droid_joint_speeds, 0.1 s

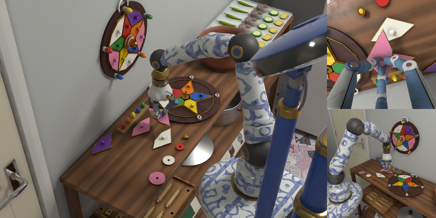R joints 32 25 40 105 -17 57 -34, 496 3 928, 0 2 -100, 65 76 1, 7, tips 0 -11 146, 12 7 146, -9 5 146. Torso joints 471. Base. Camera -392 997 2179, 48 -55 -68, -75 -66 0

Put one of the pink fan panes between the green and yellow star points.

[0.73, 0.09, 0.20, -0.01, -0.18, 0.00, -1.97, 1.00, 0.000, 0.000, 0.000, 0.000, 0.000, 0.000, 0.000, 0.000, 0.000, 0.000, 0.000, 0.000, 0.00]
